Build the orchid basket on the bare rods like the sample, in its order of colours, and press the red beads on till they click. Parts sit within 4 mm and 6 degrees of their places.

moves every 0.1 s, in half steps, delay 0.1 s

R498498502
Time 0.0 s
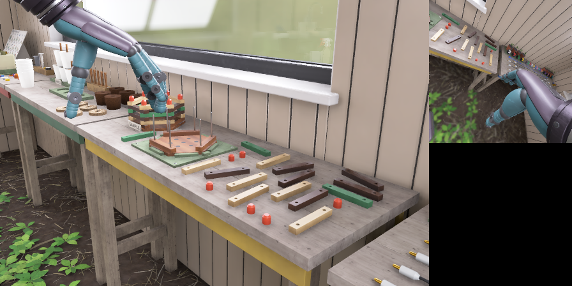C519 R470535387500600500593500536096t515488623i521606624m504606625r487607622l472604602e400408373

B504499500
B515496500
B529493500
B542490500
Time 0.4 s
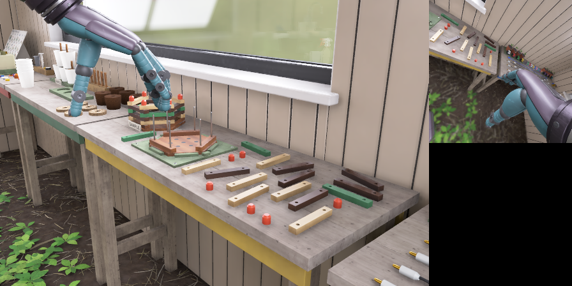C519 R473535387500600500593500536096t515488623i521606624m504606625r487607622l472604602e403408373

B552487500
B557486500
B558486500
B554487500
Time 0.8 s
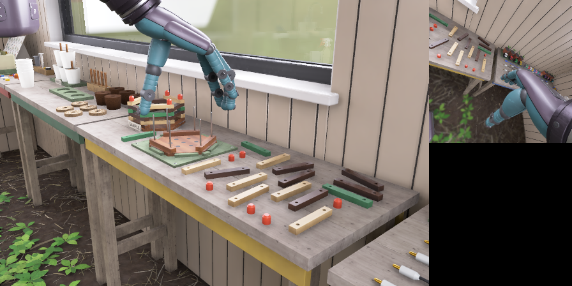C519 R498535390500600500593500536096t515488623i521606624m504606625r487607622l472604602e424408376

B546489500
B535491500
B521494500
B508498500
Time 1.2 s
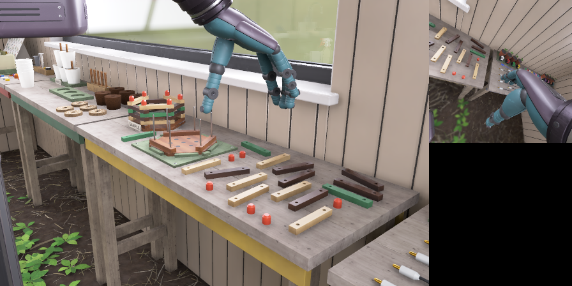C519 R517535393500600500593500536096t515488623i521606624m504606625r487607622l472604602e445408379

hold
hold
hold
R504502502
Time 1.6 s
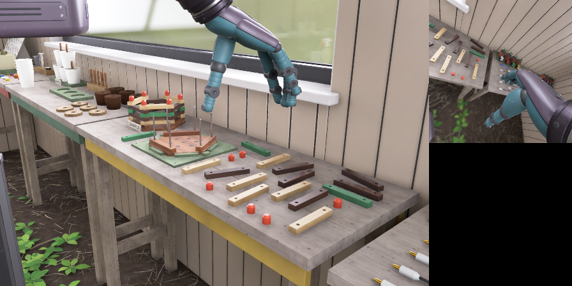C519 R517535393500600500593500536096t515488623i521606624m504606625r487607622l472604602e447408379

hold
hold
hold
hold
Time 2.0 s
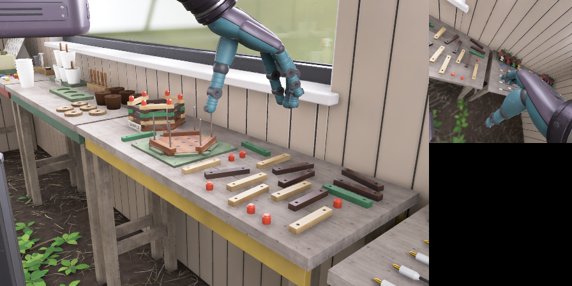C519 R517535393500600500593500536096t515488623i521606624m504606625r487607622l472604602e448408379

hold
R498500504500500502500
R498500506500500504500
R499500508500502506500
R499500512501502508500e519492517
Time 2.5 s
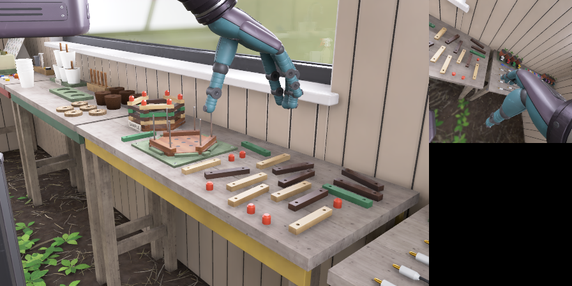C519 R517535393498600500593501536096t515488623i521606624m504606625r487607622l472604602e449407380

R497502514501504510500e523490520
R497502518501506512500e530486530
R497500518501508516500e537482542
R497496518499508518500e539480549
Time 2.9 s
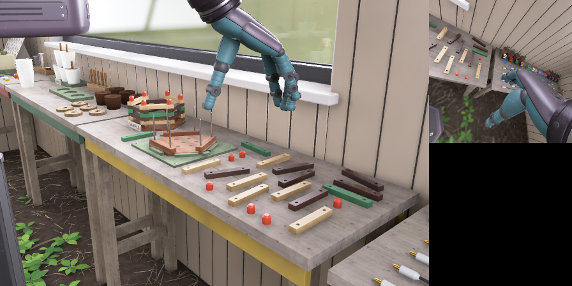C519 R517536396492600501594507533096t515488623i521606624m504606625r487607622l472604602e453406383

R499492518499510518500e540476557
R501490518497512518500e540476563
R503486518495514518500e539474570
R505480518493516518500e533474576
